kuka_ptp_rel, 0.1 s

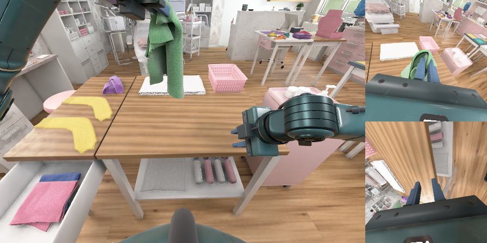R joints 94 61 -90 140 62 -73 -10, 411 -158 965, 55 20 -81, -83 0 -56, 28. L joints 94 29 -51 106 54 -82 -135, 541 49 1260, 83 -40 -38, -43 -90 2, 8. Torso joints 342. Base. Head 0 40. Camera 114 0 1280, 77 0 -64, 0 -100 0

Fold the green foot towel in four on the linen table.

L: GRIP(5.0)
